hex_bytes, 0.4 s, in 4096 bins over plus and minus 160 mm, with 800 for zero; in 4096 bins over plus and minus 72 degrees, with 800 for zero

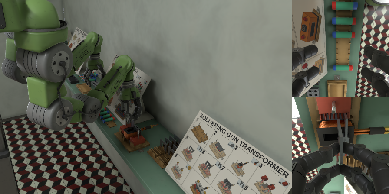R -23 653 1025, 19 96 -23, 85 -5 53, 0, tips 18 -5 146, 18 7 146, -18 5 145, -18 -4 145. L -257 633 1349, 0 100 0, -86 0 -51, 66, tips 18 41 146, 18 -41 146, -18 -41 146, -18 41 147. Base. Camera 787, 3 47 88, 100 -6 0

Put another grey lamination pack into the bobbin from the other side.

8378148B87AC80181CFFF800800800800800800800800800800800800800800800800800800791800800800800800800800800800800800800800800800
